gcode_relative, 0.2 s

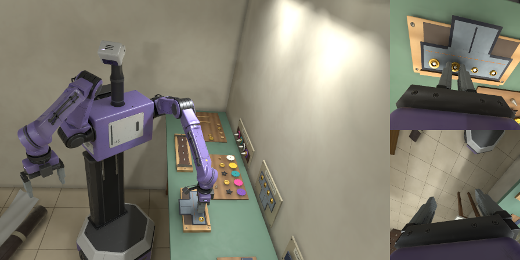R 360 -466 335, 0 0 -100, 0 100 0, 94. L 596 99 42, -1 0 -100, -79 62 1, 19. Base. Camera 1165 -666 1099, -55 63 -55, 69 72 12

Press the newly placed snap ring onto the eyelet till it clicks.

T2 G91 G1 X-0.7 Y0.6 Z-5.2
